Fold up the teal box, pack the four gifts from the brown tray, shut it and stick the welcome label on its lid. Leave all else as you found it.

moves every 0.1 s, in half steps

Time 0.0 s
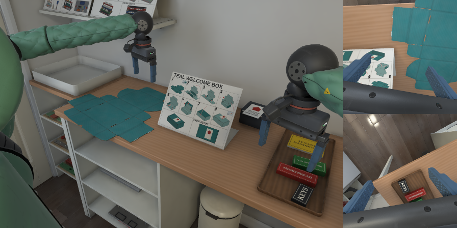C530 R567597366500600500435500576110e615568252 L472603500500600500435500576110e350565469

R500498497 L500496497
E510503
E535511
E567522
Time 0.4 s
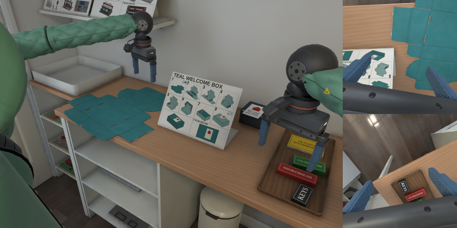C530 R567597366500600500435500576110e615568252 L472603500500600500435500576110e350565469

E591530
E596531
E577525
hold
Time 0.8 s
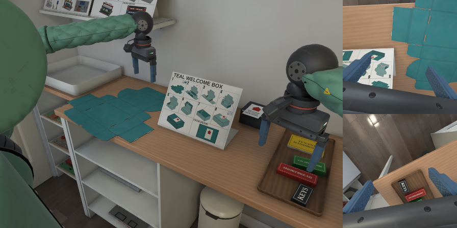C530 R567597366500600500435500576110e615568252 L472603500500600500435500576110e350565469

hold
hold
hold
hold
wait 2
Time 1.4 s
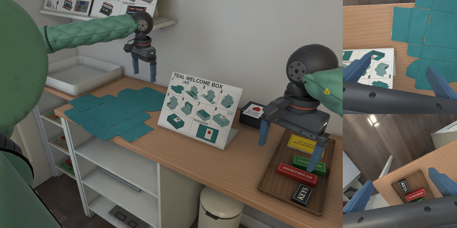C530 R567597366500600500435500576110e615568252 L472603500500600500435500576110e350565469

B500502501
B500507505
B500516512
B499525519
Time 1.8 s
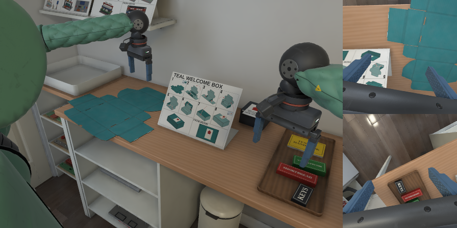C530 R563597372500600500433500574110e613568258 L465602503499600500433500574110e345565470

R492496503 L492500503 B499534525
B499541530
B498548535
B498552538
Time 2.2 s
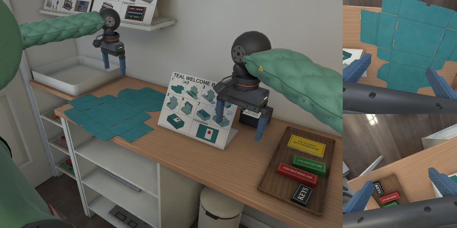C530 R542597397500600500427500568110e604568285 L433603519500600500427500568110e319566474

B498555541
B497556542
B497556541
B498554539
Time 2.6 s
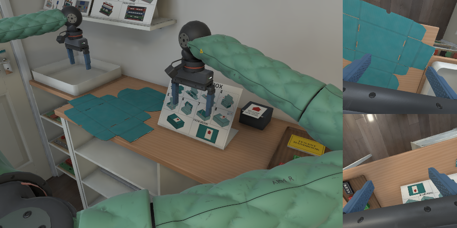C530 R512597426500600499420501559110e587568322 L389603535500600500420501559110e282565477

B498549537
B498544534
B499537527
B499528521
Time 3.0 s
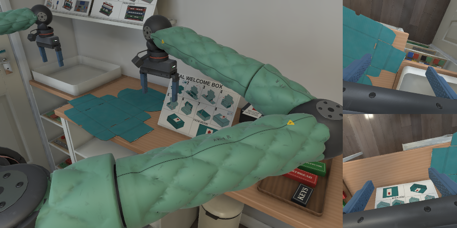C530 R488597445500600500415501552110e571568349 L356603543500600500415501552110e253565476

B499520516
B500510508
hold
hold
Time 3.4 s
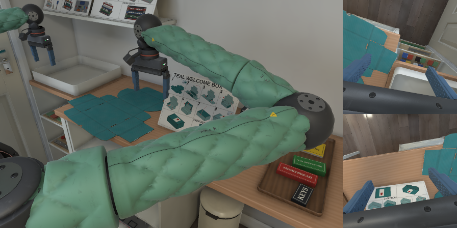C530 R483597449500600500414500550110e566568357 L349603544500600500414500550110e244565475

hold
hold
hold
hold
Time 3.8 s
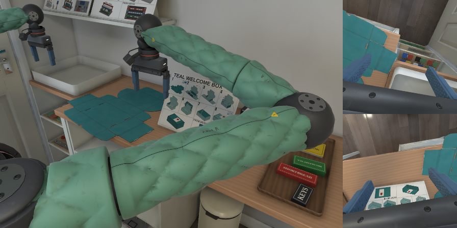C530 R482597449500600500414500550110e565568358 L349603544500600500414500550110e244565474

hold
hold
hold
hold
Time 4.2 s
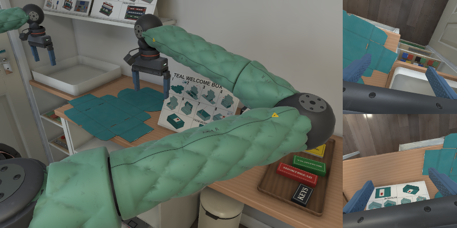C530 R483597449500600500414500550110e566568357 L349603544500600500414500550110e244565475

R500500498 L500498498
R500508498e496514510 L500508498e510508510
R500522496e498528508 L500520496e510522508
R500536496e498544508 L500536496e510538508
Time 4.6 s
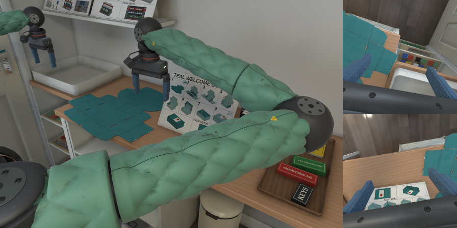C530 R482601449500600500414500550110e566570358 L349606544500600500414500550110e244567475

R502548496e498554508 L502546498e510548510
R502548498e498550508 L502548498e510542510
R502540498e498544508 L500538496e508536508
R500534496e498540508 L500532496e508532506
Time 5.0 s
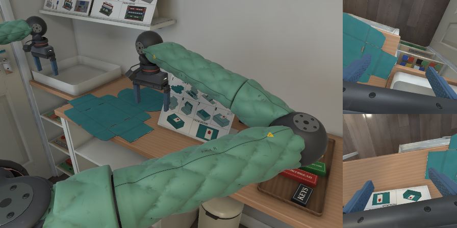C530 R483610449500600500414500550110e566579357 L349616544500600500414500550110e244576475

R500532496e496542508 L500532496e510536508
R500540496e496548508 L502538496e510542510
R500540498e498550508 L502538498e510544510
R500540498e498548508 L502540498e510542510
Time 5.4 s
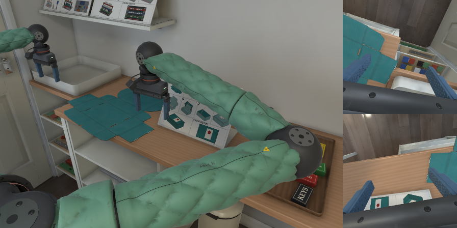C530 R483619449500600500414500550110e566588357 L349625544500600500414500550110e244585475

R502536498e498544508 L500534498e510538508
R502540496e498546506 L500536496e510540508
R500534496e496546508 L500530496e510542508
R500522496e496536510 L500522496e510534510
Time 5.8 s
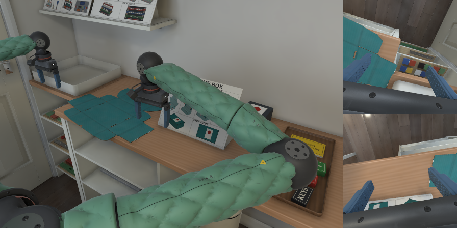C530 R483627449500600500414500550110e566596357 L349632544500600500414500550110e244593475

hold
hold
hold
hold
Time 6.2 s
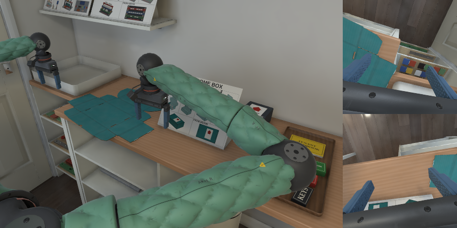C530 R483627449500600500414500550110e566598358 L349633544500600500414500550110e244595475

hold
R475504538500506502500 L532498517500506500500
R447510577502512502500 L561498535500512498500
R430516599502514502500 L581502549498516498500
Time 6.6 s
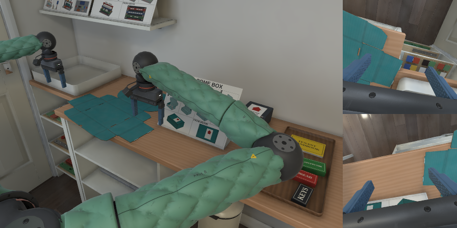C530 R476629459499600500416499555110e562598366 L357633549501600499416501555110e249594479

R430518597502514502500e444502605 L577504549498514498500e577478555
R433516591504516502500 L575504541500514498500e575480549
R435518589504516502500 L571506535500514496500e575488547
R439530587504514504500 L569524533500514496500
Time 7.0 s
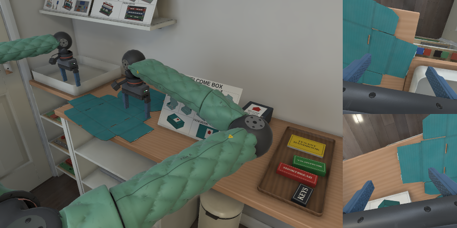C530 R463633479498600501423498563110e552598386 L372635558502600497423504563110e264590488

R445552585504514504500 L563544533500514498500
R463578569504510502500 L550566523500510498500
R479588548502506500500 L536570513500506498500
R490560522 L518546504
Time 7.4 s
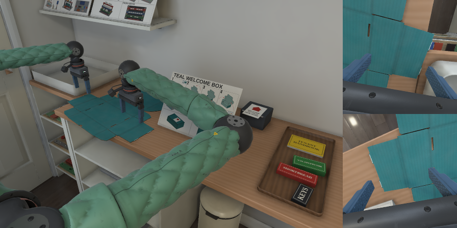C530 R456649493497600502427496568110e544605398 L382649563503600496427505568110e273593494

R496520504 L508514498
L500496494502500500500
hold
hold
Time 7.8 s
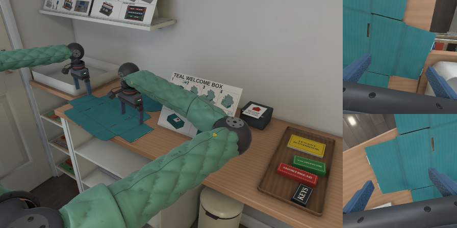C530 R456650493497600503427496568110e543607399 L382650562503600497427504568110e273594494

hold
R500538502498500496500 L504536496504500504500e516508510
R498572504494500494500 L504570494506500508500e522514514
R496574502494500494500 L504572494
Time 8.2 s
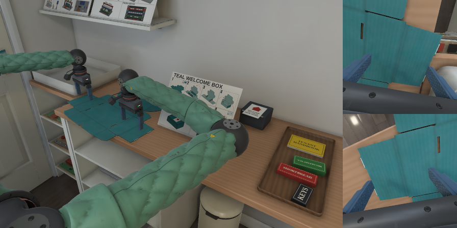C530 R456660494500600500427500568110e542610400 L382659562500600499427500568110e274595495

R498548502 L504548498504500502500
R498526498 L502524496
R500516494 L500514494
hold
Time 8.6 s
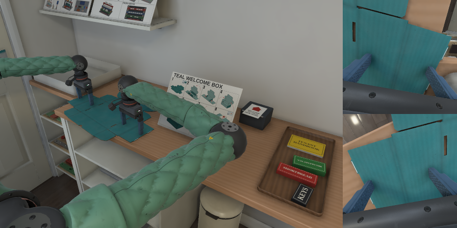C530 R455664494500600500427500568110e541613401 L382665562500600501427500568110e274597495

L500504498500500502500
hold
hold
R500508498498496500500 L494506488502496502500
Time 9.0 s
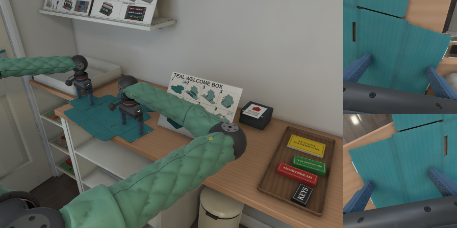C530 R456664494500600500427500568110e541613401 L382665562500600500427500568110e275598495

R500508498498492500500 L486506478502492502500
R500508496500486498500 L471508460500488502500
R500508496500482498500 L461508447500484502500
R500508496498478498500 L455508437500480502500e456506475
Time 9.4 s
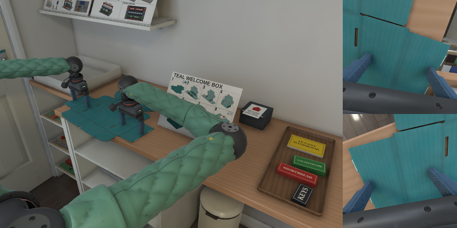C530 R456664494500600500421500561110e541613401 L377665554500600501420500560110e268599492

R500508496498478500500 L457508437500480502500e458506475
R500508496500482498500 L467508451500486502500e472506482
R502508496500488498500 L477508462498490504500
L488508478
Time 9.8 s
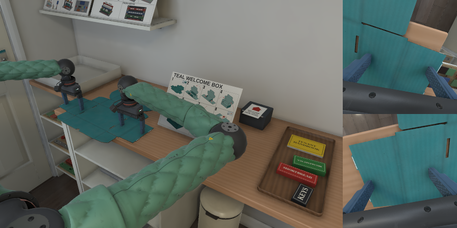C530 R455664494500600500415500553110e541613401 L371665546500600500414500552110e260599487

R502508498498496500500
L498508494500500502500
hold
hold
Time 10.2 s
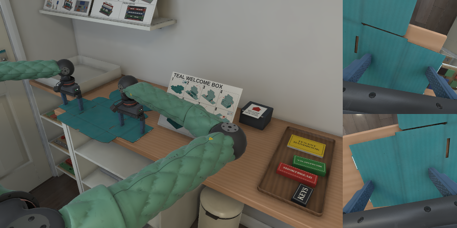C530 R455664494500600500415500552110e541613401 L371665545500600501414500551110e259599486

R500492498 L498490496
R504478494500500500500 L496476502500502502500
R522474480504508504500 L491472536498510498500
R537482465506514508500 L487482564496516492500
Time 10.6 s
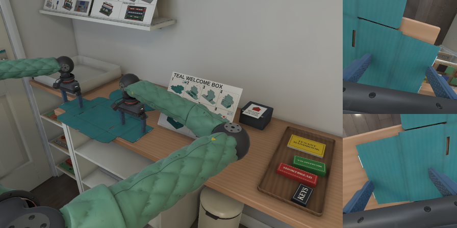C530 R458662492498600501417498555110e543613399 L369662551501600499417502555110e259599486

R534502471504512506500 L491502552496512494500
R514516488 L496516520
R498522500 L502518500
R492518502 L504514496
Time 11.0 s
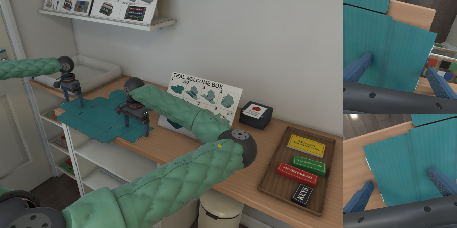C530 R461665489497600502419496558110e547615394 L369665555503600497419504558110e260600487

R490508504 L510504492e518498512
R486506506 L512498488e516494510
R486504506e488508514 L512498490
R490504504500500502500e486502516 L508498494502500502500
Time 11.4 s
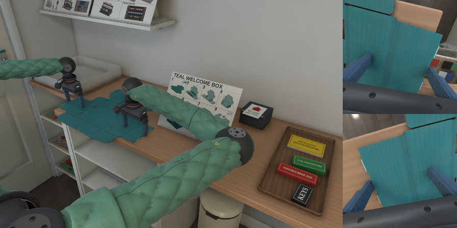C530 R459665490498600501419498558110e545614396 L371665554503600498419504558110e262599488

R494496504496500494500 L506494496506500508500
R494488502494500490500 L506484494508500512500
R492468504502500502500 L508466492500500500500
R488448504514500522500 L514446488486500480500
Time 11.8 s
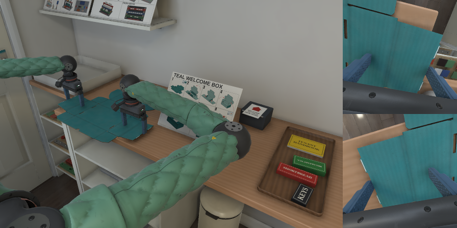C530 R459661491499600500419500558110e543611399 L371661554500600499418501558110e263598488

R482430508523500532500 L522430482477500468500
R474426512525500534500 L530424476477502464500
R464430521525500534500 L536432471477502466500
R458440525523500532500 L540442471479500468500e506498504
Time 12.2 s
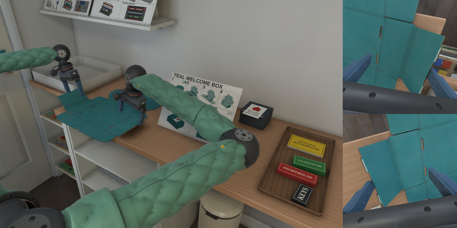C530 R453647495478596516422473556110e548613393 L376647550522596484422527556110e259598487

R456456529516500524500 L544456469484500478500e512496508
R462472525508500514500 L540468471492500488500
R492492502498500498500 L512492490502500502500
R526512478490500484500 L476514514510500516500
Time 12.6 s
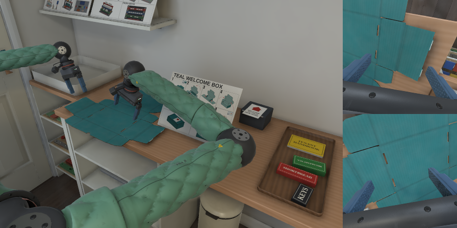C530 R449644498474595519423468555110e546614395 L380644547526595481423532555110e260597487

R545528467486500476500 L456528525516500524500
R545536465482500474500 L454536527518500526500
R541538469482500474500 L458536527518500526500
R534528475486500478500 L466530523514500522500e518496512
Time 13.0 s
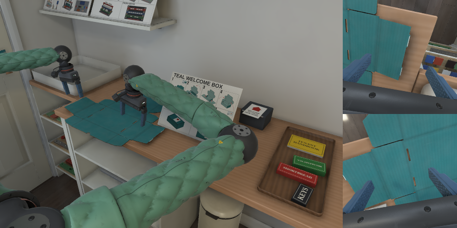C530 R458651491491599507419489558110e547611394 L372652553510599493419512558110e260597487

R524506484 L478506512510500514500
R514482494 L494480508
R522466522 L516462526
R533466551500500498460 L541462547500500500460
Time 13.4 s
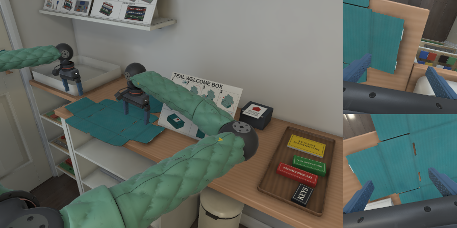C530 R462648493494600505419492558110e547608394 L372648558506600496419507558110e262595488

R531478575500500500460 L563478553500500500460e589484551
R517490586500500500460 L577490547500500500460e595486550
R505500588500500500465 L583498535500500500460e595488546
R495508582 L580506523500500500475
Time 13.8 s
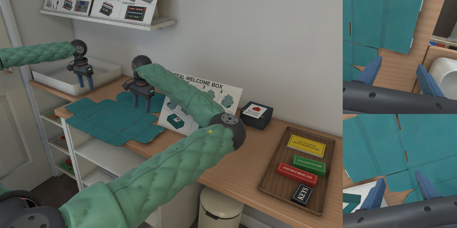C530 R466647511494600503419493558060e540606403 L388647567505600495419507558068e278592496

R487532560 L564530507502500500500
R483550536 L546548493
R486540516 L524540490
L510512494
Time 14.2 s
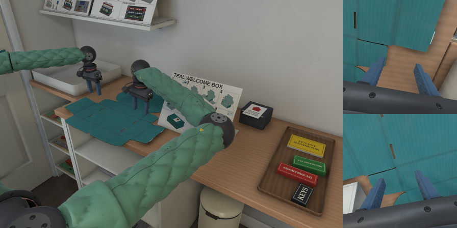C530 R463655519494600504419493558060e534610409 L396655567505600496419507558060e286594500

hold
hold
hold
hold
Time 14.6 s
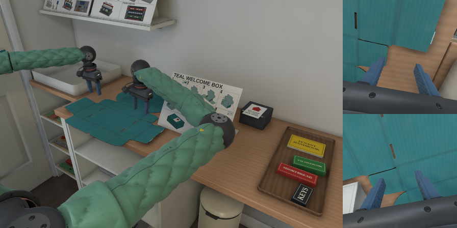C530 R463655519494600504419493558060e534610409 L396655567506600496419507558060e286594500

R500498498
L500496496
hold
L500494496
